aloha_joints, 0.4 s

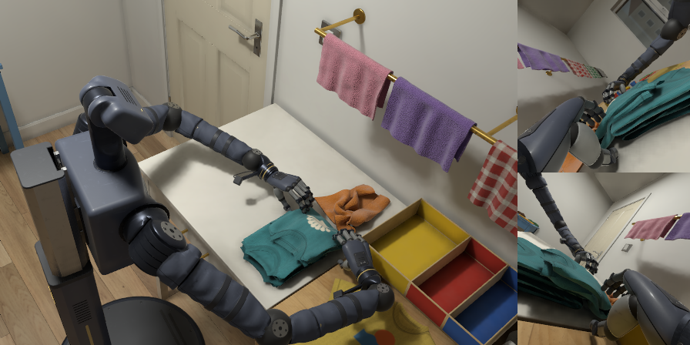R joints 46 47 -41 55 143 -79 -94, 589 -285 847, 16 69 -70, 17 68 71, 57, tips 15 11 124, 21 83 125, 4 83 125, -12 83 121, -28 85 109. L joints 65 27 -88 81 -7 19 73, 571 -93 840, 19 -70 -69, -18 67 -72, 57, tips 15 -11 124, 21 -83 125, 4 -83 125, -13 -83 122, -28 -86 109. Torso joints 598. Base. Camera -176 -990 2095, 40 60 -69, 86 -50 6
[1.137, 0.469, -1.531, 1.417, -0.114, 0.333, 1.267, 0.59, 0.015, -0.011, 0.124, 0.021, -0.083, 0.125, 0.004, -0.083, 0.125, -0.013, -0.083, 0.122, -0.028, -0.086, 0.109, 0.804, 0.829, -0.710, 0.964, 2.492, -1.384, -1.636, 0.59, 0.015, 0.011, 0.124, 0.021, 0.083, 0.125, 0.004, 0.083, 0.125, -0.012, 0.083, 0.121, -0.028, 0.085, 0.109, 0.598, 0.000, 0.000, 0.000]

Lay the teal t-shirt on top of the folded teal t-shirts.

[1.142, 0.444, -1.535, 1.373, -0.114, 0.383, 1.267, 0.59, 0.015, -0.011, 0.124, 0.021, -0.083, 0.125, 0.004, -0.083, 0.125, -0.013, -0.083, 0.122, -0.028, -0.085, 0.109, 0.843, 0.773, -0.725, 0.876, 2.474, -1.455, -1.669, 0.59, 0.015, 0.011, 0.124, 0.021, 0.083, 0.125, 0.004, 0.083, 0.125, -0.012, 0.083, 0.121, -0.028, 0.085, 0.109, 0.598, 0.000, 0.000, 0.000]
